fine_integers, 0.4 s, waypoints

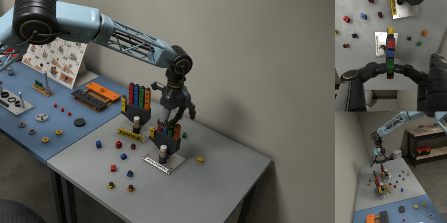R 825 -156 183, 3 3 -100, 82 57 4, 11, tips 0 -20 157, 30 108 170, 0 15 159, -30 94 176. Base. Camera 399 -1164 1022, 30 76 -58, 94 -32 7
82454,-15581,18323,14517,27653,636,1134,0,-2011,15708,3034,10811,17022,0,1453,15914,-3034,9426,17588,0,0,0

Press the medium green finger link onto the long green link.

82503,-15542,17206,14516,27653,635,0,0,-567,14922,3034,10864,16976,0,-816,14599,-3034,9436,17579,2,-2,1
